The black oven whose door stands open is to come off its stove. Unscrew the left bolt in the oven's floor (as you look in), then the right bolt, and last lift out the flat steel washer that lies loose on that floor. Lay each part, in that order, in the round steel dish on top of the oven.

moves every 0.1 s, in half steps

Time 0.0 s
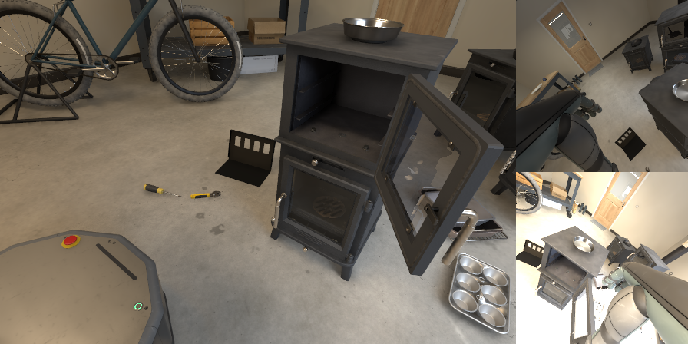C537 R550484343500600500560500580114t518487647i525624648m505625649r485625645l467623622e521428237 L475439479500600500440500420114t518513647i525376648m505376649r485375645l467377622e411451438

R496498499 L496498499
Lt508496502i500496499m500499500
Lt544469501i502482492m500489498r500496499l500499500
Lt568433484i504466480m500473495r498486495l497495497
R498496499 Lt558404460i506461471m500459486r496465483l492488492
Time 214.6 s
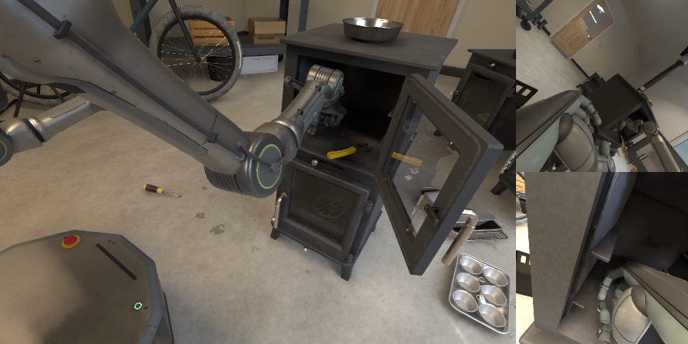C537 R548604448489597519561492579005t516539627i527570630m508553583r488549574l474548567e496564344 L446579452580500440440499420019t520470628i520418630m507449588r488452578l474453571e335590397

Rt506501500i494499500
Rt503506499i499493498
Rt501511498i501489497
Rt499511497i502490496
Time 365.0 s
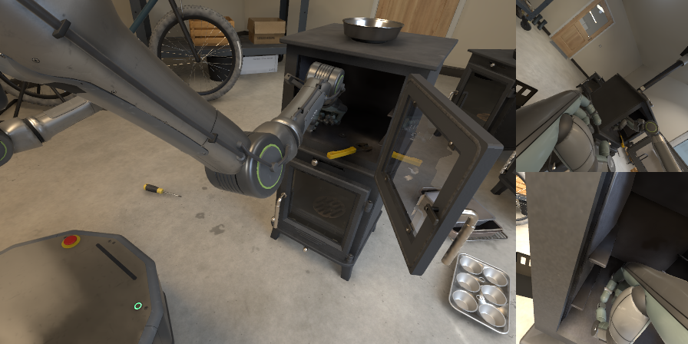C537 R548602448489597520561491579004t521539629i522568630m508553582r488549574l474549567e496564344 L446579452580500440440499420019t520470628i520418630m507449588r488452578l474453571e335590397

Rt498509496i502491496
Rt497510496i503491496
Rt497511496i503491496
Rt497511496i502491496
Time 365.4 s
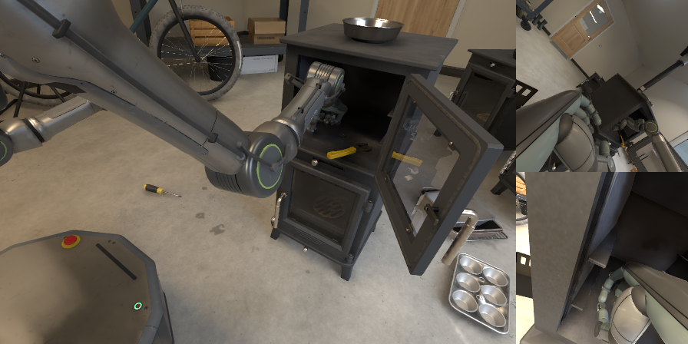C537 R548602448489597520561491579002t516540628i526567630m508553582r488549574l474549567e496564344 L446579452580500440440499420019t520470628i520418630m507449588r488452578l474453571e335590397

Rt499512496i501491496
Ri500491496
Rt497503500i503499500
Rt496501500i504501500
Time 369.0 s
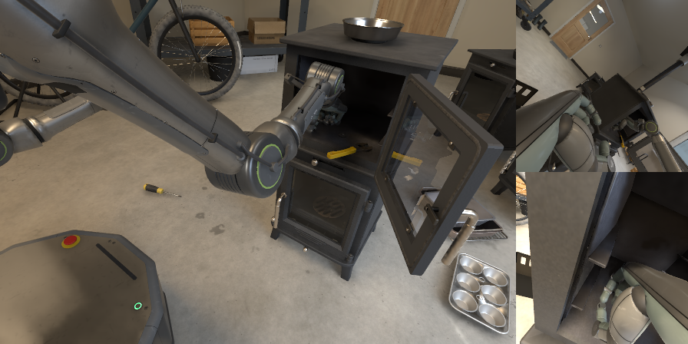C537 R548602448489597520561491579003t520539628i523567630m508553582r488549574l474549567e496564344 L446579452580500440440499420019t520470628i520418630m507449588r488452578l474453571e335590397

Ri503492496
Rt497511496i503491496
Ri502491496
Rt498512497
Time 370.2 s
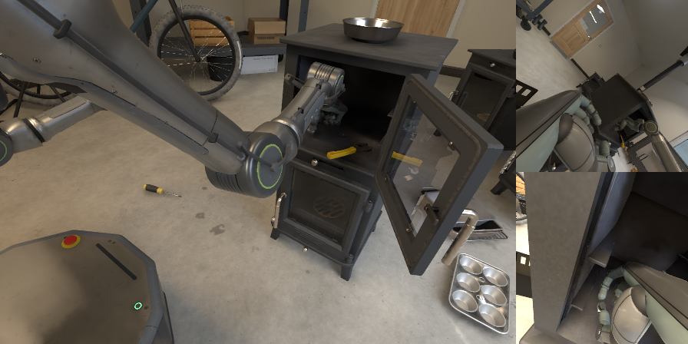C537 R548602448489597520561491579008t516537628i526572630m508553582r488549574l474549567e496564344 L446579452580500440440499420019t520470628i520418630m507449588r488452578l474453571e335590397

Rt509499500i493500500
Rt504504499i497495499
Rt501509498i501490497
Rt501510498i502489497
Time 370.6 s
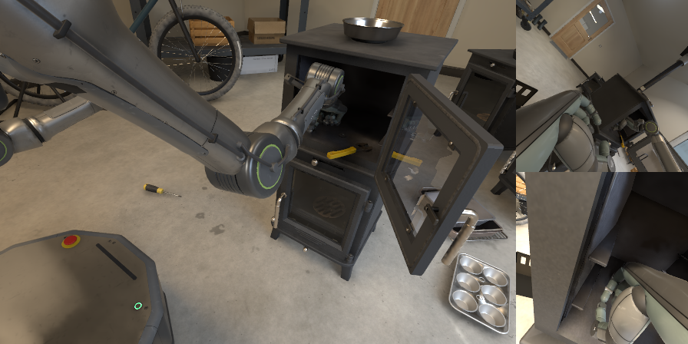C537 R548602448489597520561491579004t522539628i522568629m508553582r488549574l474549567e496564344 L446579452580500440440499420019t520470628i520418630m507449588r488452578l474453571e335590397

Rt498509497
hold
Rt497509496i502492495
Rt497510496i503491495
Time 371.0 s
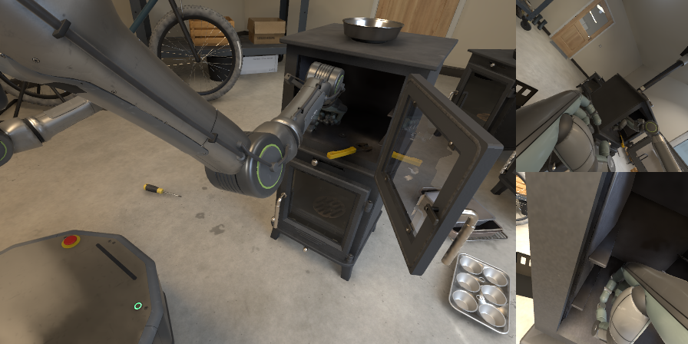C537 R548602448489597520561491579004t520539628i523568630m508553582r488549574l474549567e496564344 L446579452580500440440499420019t520470628i520418630m507449588r488452578l474453571e335590397

Rt496510496
Rt497511496i503490496
Rt497512496
Ri500492496
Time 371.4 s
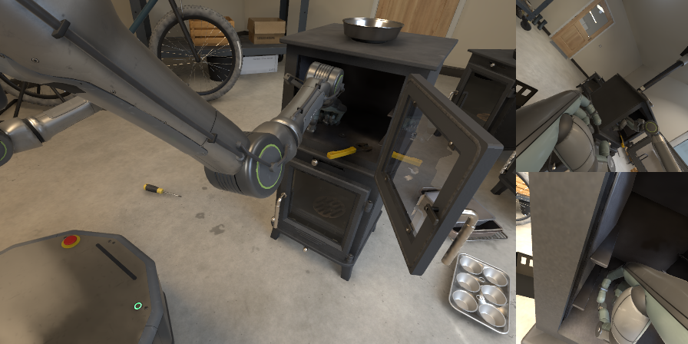C537 R547602448489597520561491579000t514541628i529564629m508553582r488549574l474549567e496564344 L446579452580500440440499420019t520470628i520418630m507449588r488452578l474453571e335590397

hold
Rt496501500i503502501
Rt495498500i505505501
hold
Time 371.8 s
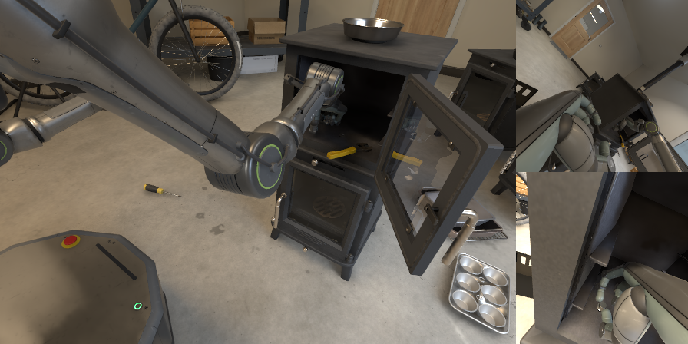C537 R548602448489597520561491579001t509541628i533566630m508553582r488549574l474549567e496564344 L446579452580500440440499420019t520470628i520418630m507449588r488452578l474453571e335590397

Rt502496500i499506500
Rt508496500i492505500
Rt512496500i489504500
Rt510498500i491502500
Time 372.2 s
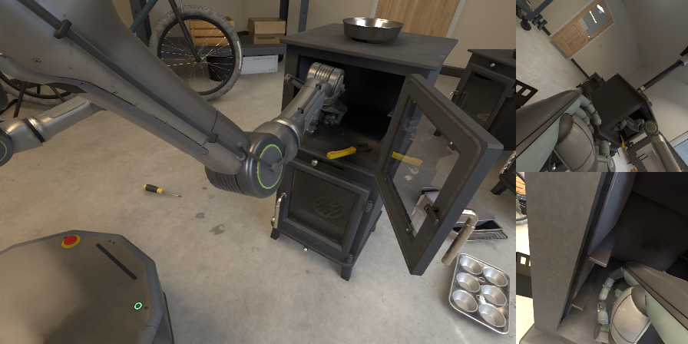C537 R548602448489597520561491579009t519536628i524572630m508553582r488549574l474549567e496564344 L446579452580500440440499420019t520470628i520418630m507449588r488452578l474453571e335590397

Rt506502499i496497499
Rt502507498i500492498
Rt501510497i502489497
Rt498509498i501491497
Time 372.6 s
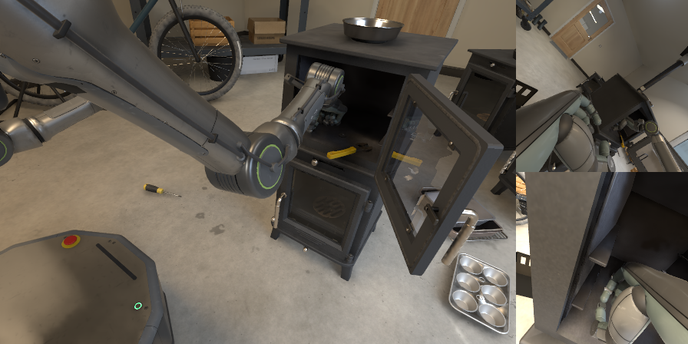C537 R548602448489597520561491579004t522539628i522568630m508553582r488549574l474549567e496564344 L446579452580500440440499420019t520470628i520418630m507449588r488452578l474453571e335590397

Rt498509497
Rt498509496i502492496
Rt498510496i503492496
Rt497510496i503492496
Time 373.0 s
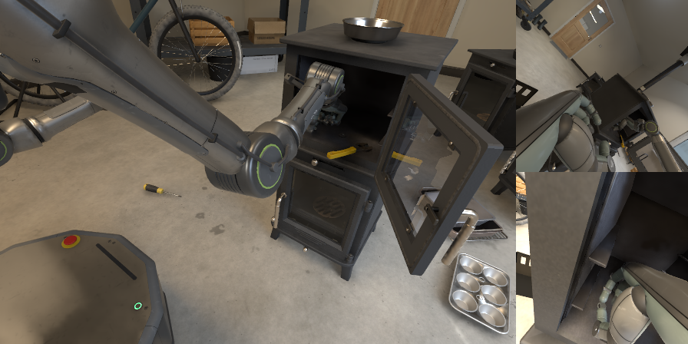C537 R548602448489597520561491579003t519539628i524567630m508553582r488549574l474549567e496564344 L446579452580500440440499420019t520470628i520418630m507449588r488452578l474453571e335590397

Rt497511496i503491496
Rt498511496
Rt498512496i501491496
hold
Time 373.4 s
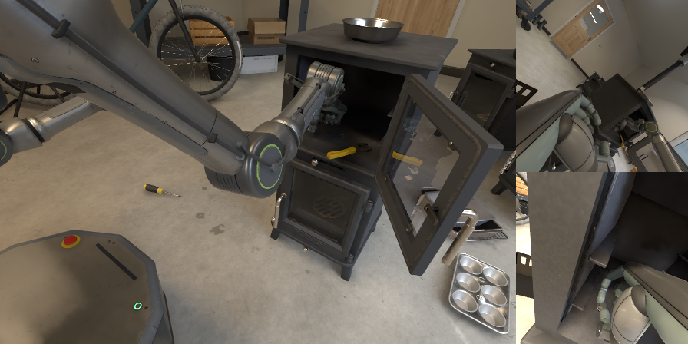C537 R548602448489597520561491579000t513541628i530564629m508553582r488549574l474549567e496564344 L446579452580500440440499420019t520470628i520418630m507449588r488452578l474453571e335590397

Rt496502500i502500500
Rt495499500i503504501
Ri504505501
Rt500496499i501505500
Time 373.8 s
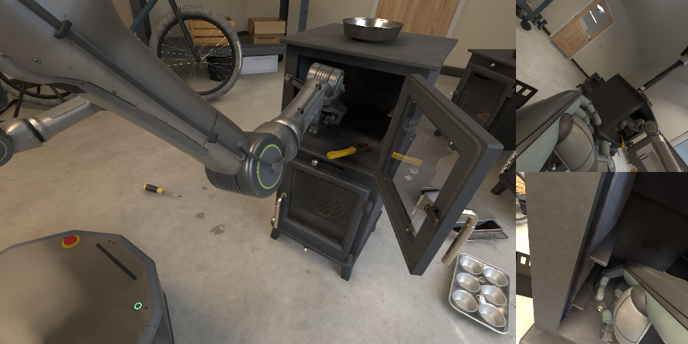C537 R548602448489597520561491579002t509541628i533568630m508553582r488549574l474549567e496564344 L446579452580500440440499420019t520470628i520418630m507449588r488452578l474453571e335590397

Rt506496500i495505500
Rt511496500i490505500
Rt511497500i490503500
Rt507500499i494499499
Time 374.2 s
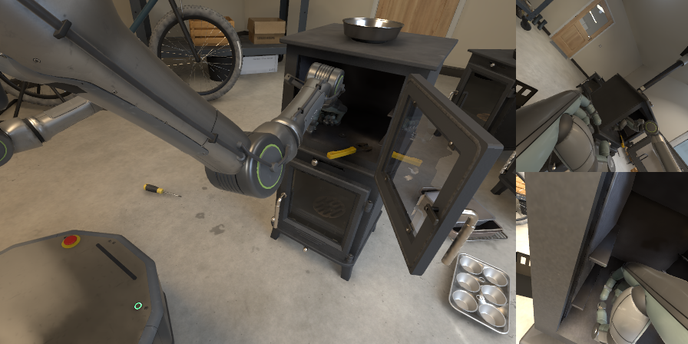C537 R548602448489597520561491579009t520536628i523573630m508553582r488549574l474549567e496564344 L446579452580500440440499420019t520470628i520418630m507449588r488452578l474453571e335590397

Rt503505498i498494498
Rt501510498i501490497
Rt499510498i502490497
hold
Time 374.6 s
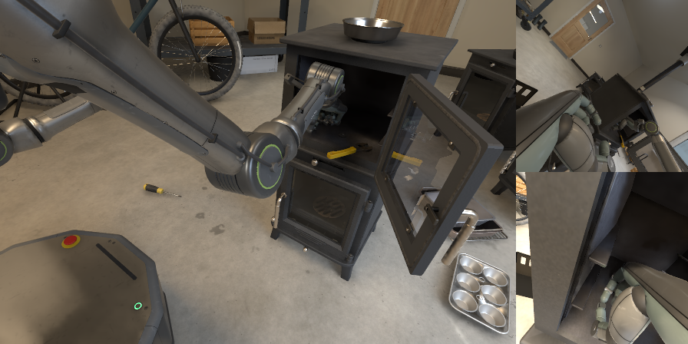C537 R548602448489597520561491579004t521539628i522568630m508553582r488549574l474549567e496564344 L446579452580500440440499420019t520470628i520418630m507449588r488452578l474453571e335590397

Rt498509497
Rt498509496i502491496
Rt497510496i503491496
Rt497511496i503491496
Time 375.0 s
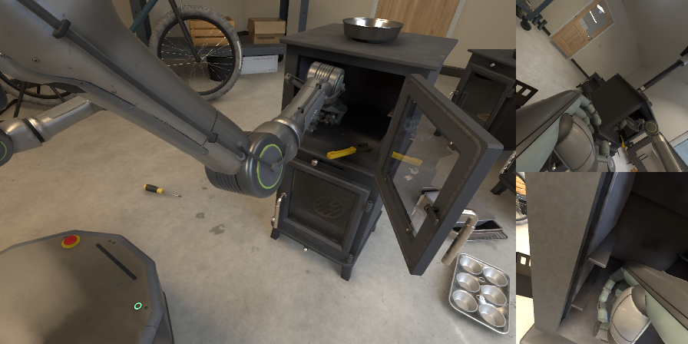C537 R548602448489597520561491579003t517540628i525567630m508553582r488549574l474549567e496564344 L446579452580500440440499420019t520470628i520418630m507449588r488452578l474453571e335590397

Ri502491496
Rt499511496i501491496
Rt499512496i500491496
Rt496503500i503499500
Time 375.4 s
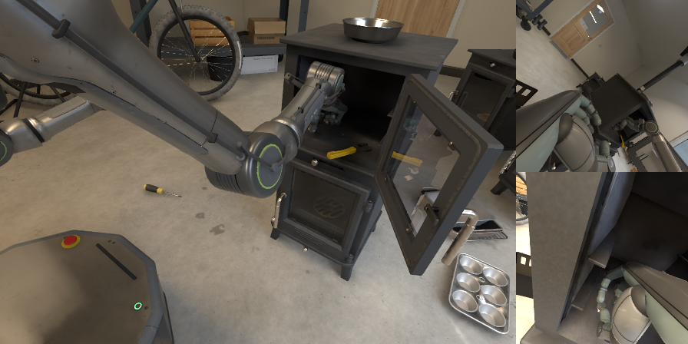C537 R548602448489597520561491579000t513541628i530564630m508553582r488549574l474549567e496564344 L446579452580500440440499420019t520470628i520418630m507449588r488452578l474453571e335590397

Rt495501500i503502500
Rt495499499i504504500
Rt498497499i502504500
Rt504496500i497505500
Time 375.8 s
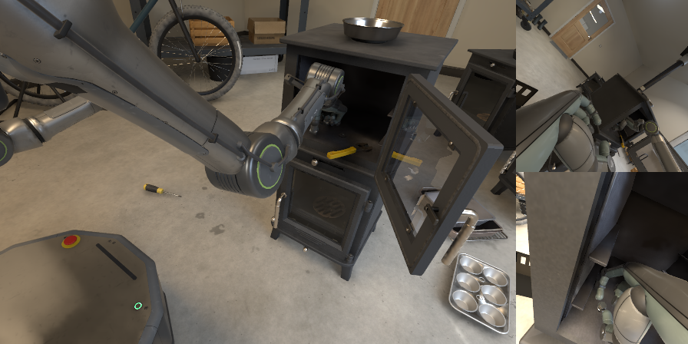C537 R548602448489597520561491579003t509540628i533568630m508553582r488549574l474549567e496564344 L446579452580500440440499420019t520470628i520418630m507449588r488452578l474453571e335590397

Rt510496500i492505500
Rt512496500i489504500
Rt509499500i492501500
Rt504503499i496496499
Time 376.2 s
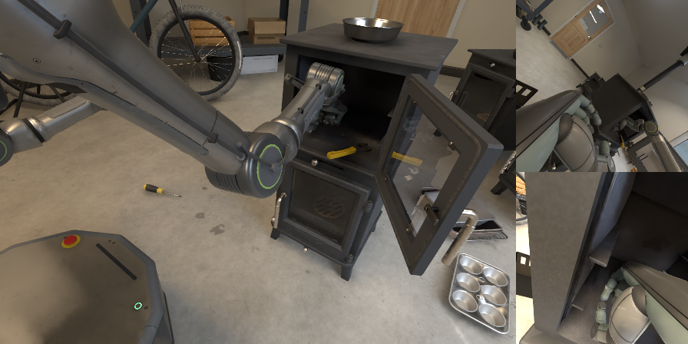C537 R548602448489597520561491579008t521536628i522572630m508553582r488549574l474549567e496564344 L446579452580500440440499420019t520470628i520418630m507449588r488452578l474453571e335590397

Rt501508498i500491498
Rt501510497i502489497
Rt499509498
hold
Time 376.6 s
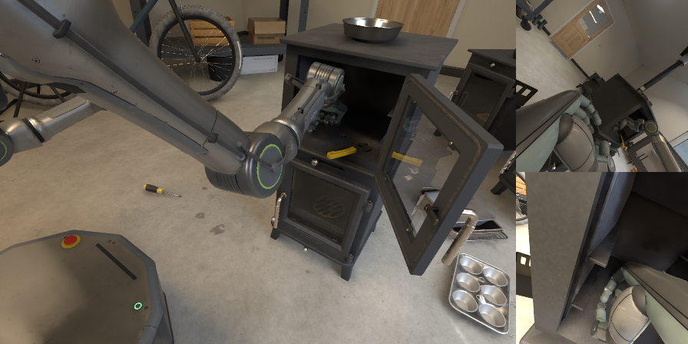C537 R548602448489597520561491579004t521539629i522568630m508553582r488549574l474549567e496564344 L446579452580500440440499420019t520470628i520418630m507449588r488452578l474453571e335590397

Rt497509497i502492496
Rt497510496i503491496
Rt496510496
Rt497511496i503491496
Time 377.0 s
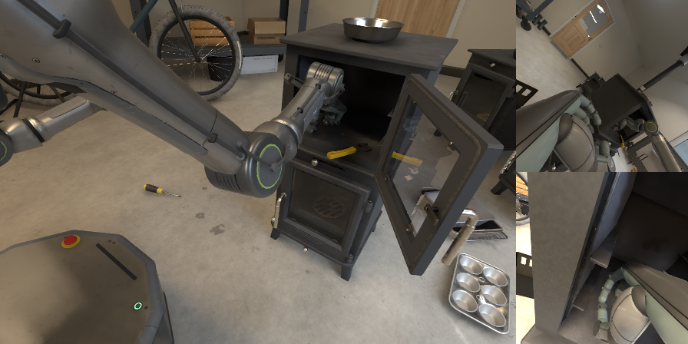C537 R548602448489597520561491579002t518540629i525566630m508553582r488549574l474549567e496564344 L446579452580500440440499420019t520470628i520418630m507449588r488452578l474453571e335590397

Rt497511496
Rt498512496i501492496
hold
Rt495501499i503501500
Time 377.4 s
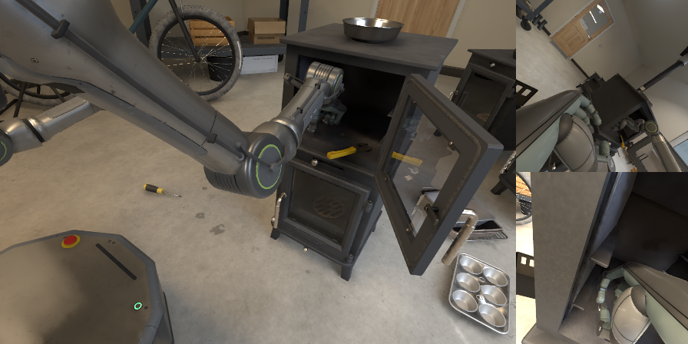C537 R547602448489597520561491579000t514542629i530563629m508553582r488549574l474549567e496564344 L446579452580500440440499420019t520470628i520418630m507449588r488452578l474453571e335590397

Rt494498499i504505501
Ri504506501
Rt501496500i500506501
Rt507496500i494505500
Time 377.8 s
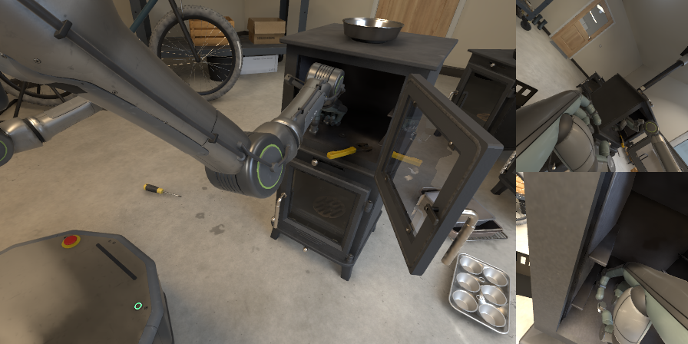C537 R548602448489597520561491579005t510539628i532569630m508553582r488549574l474549567e496564344 L446579452580500440440499420019t520470628i520418630m507449588r488452578l474453571e335590397

Rt511496500i489505500
Rt510497500i490503500
Rt507501499i495498499
Rt503506498i499492498
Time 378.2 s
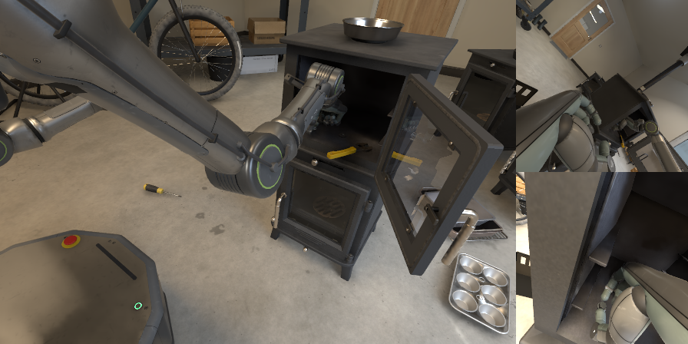C537 R548602448489597520561491579008t522537627i522572629m508553582r488549574l474549567e496564344 L446579452580500440440499420019t520470628i520418630m507449588r488452578l474453571e335590397

Rt501510498i501489497
Rt499509498i502490497
Rt498509498
Rt498509497
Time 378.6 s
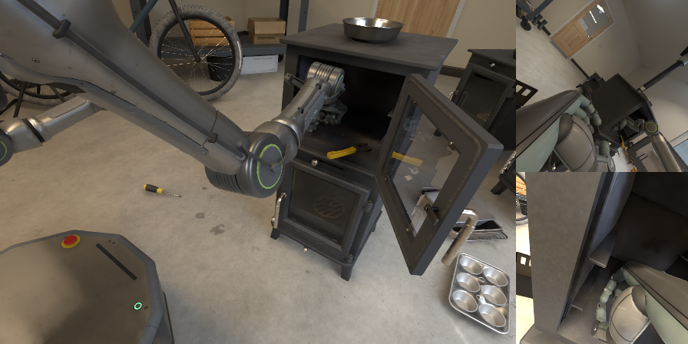C537 R548602448489597520561491579003t521539628i523567630m508553582r488549574l474549567e496564344 L446579452580500440440499420019t520470628i520418630m507449588r488452578l474453571e335590397

Rt497509496i502492496
Rt498510496i503492496
Rt497510496i503491496
Rt497511496i502491496
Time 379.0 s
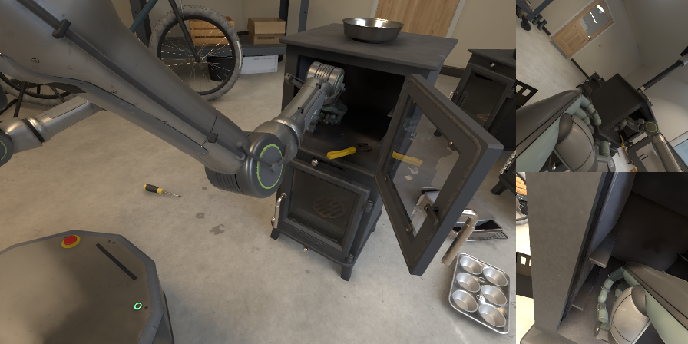C537 R548602448489597520561491579002t516540628i527566630m508553582r488549574l474549567e496564344 L446579452580500440440499420019t520470628i520418630m507449588r488452578l474453571e335590397

Rt498512497
Ri499492496
Rt496503500i503500500
Rt495500499i505502500
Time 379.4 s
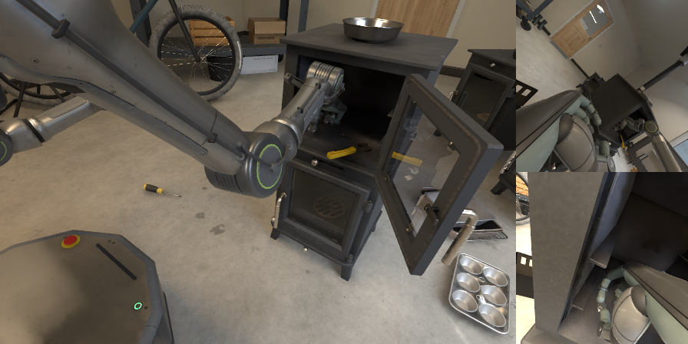C537 R548602448489597520561491579000t512542629i530564629m508553582r488549574l474549567e496564344 L446579452580500440440499420019t520470628i520418630m507449588r488452578l474453571e335590397

Rt495498499i505504500
Rt498496499i501505500
Rt505496500i496505500
Rt510496500i491505500
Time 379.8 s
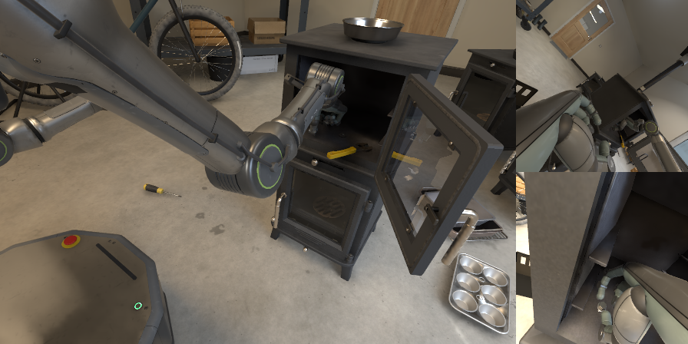C537 R548602448489597520561491579006t512538628i530571630m508553582r488549574l474549567e496564344 L446579452580500440440499420019t520470628i520418630m507449588r488452578l474453571e335590397

Rt512497500i489503500
Rt508500500i493500500
Rt504504499i498495499
Rt501509498i501490498
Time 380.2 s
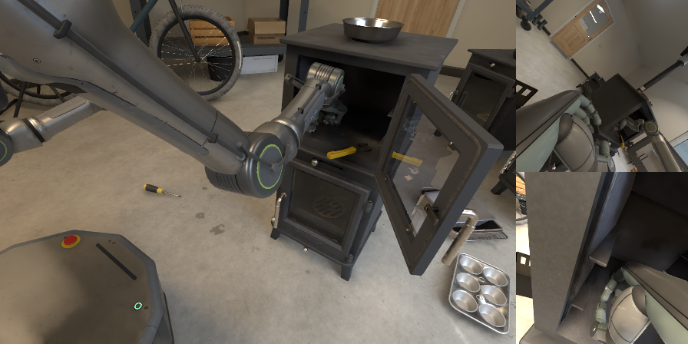C537 R548602448489597520561491579005t522538628i522570629m508553582r488549574l474549567e496564344 L446579452580500440440499420019t520470628i520418630m507449588r488452578l474453571e335590397

Rt500510497i501489497
Rt498509497i501491497
hold
Rt498509496i503492496
Rt497509496
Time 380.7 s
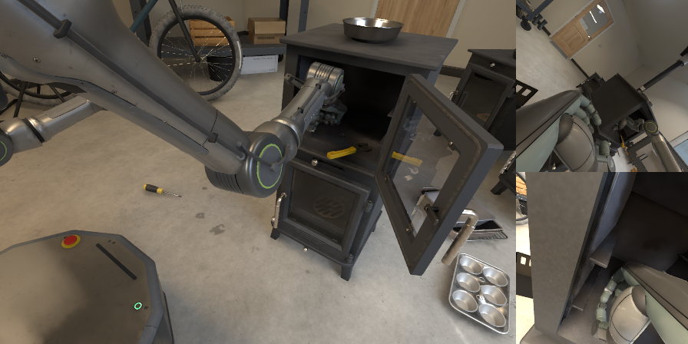C537 R548602448489597520561491579003t521539629i522568630m508553582r488549574l474549567e496564344 L446579452580500440440499420019t520470628i520418630m507449588r488452578l474453571e335590397

Rt496510496i503491496
Rt496511496i502491496
Rt497511496i502491496
Rt497511496
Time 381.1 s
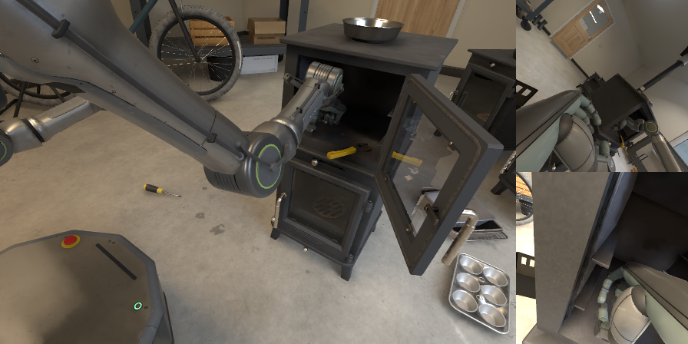C537 R547602448489597520561491579000t517541629i528564629m508553582r488549574l474549567e496565344 L446579452580500440440499420019t520470628i520418630m507449588r488452578l474453571e334590397

Rt498511496
Rt498507498i499498499
Rt495501499i502503501
Rt493498499i505506501
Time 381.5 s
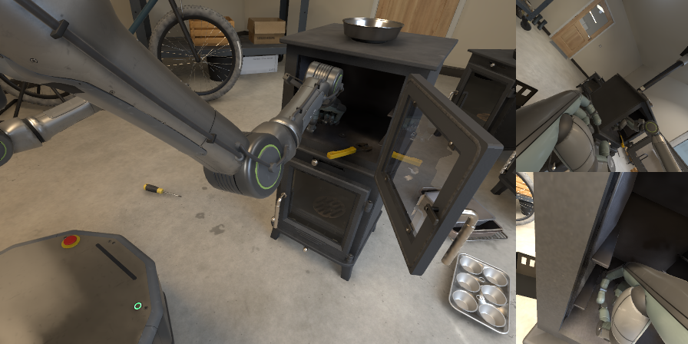C537 R547602448489597520561491579000t514542629i530562629m508553582r488549574l474549567e495565344 L446579452580500440440499420019t520470628i520418630m507449588r488452578l474453571e335590397

Rt495497499i504507501
Rt502496500i499506501
Rt508496500i493505500
R498496499t510497500i490504500
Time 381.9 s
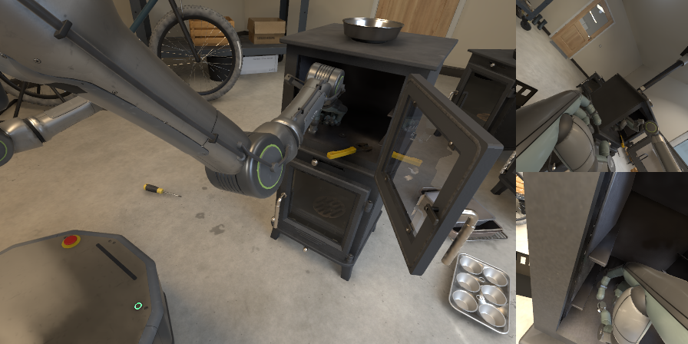C537 R548602448489597520561491579006t513538628i530571630m508553582r488549574l474549567e496564344 L446579452580500440440499420019t520470628i520418630m507449588r488452578l474453571e335590397

Rt499500500i501500500
Rt501500500i499502500m500499503r500499502
Rt503499500i496503500m499499506r500500502l501498503
Rr500500502
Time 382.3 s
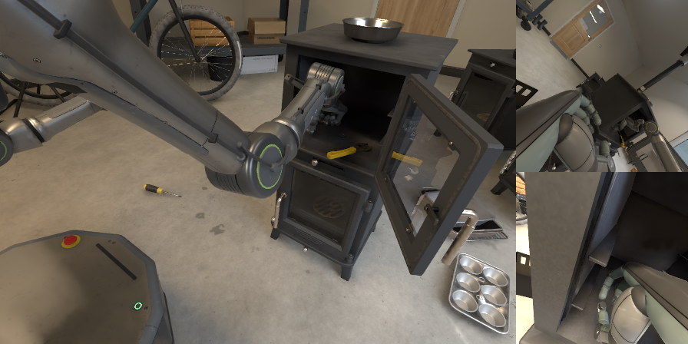C537 R548602448489597520561491579008t517537628i525574630m508552585r488549575l474548568e496564344 L446579452580500440440499420019t520470628i520418630m507449588r488452578l474453571e334590397

R499496497r500500502l501498503
R499494497t501500500i498501500m500500501
Rr500499502
hold
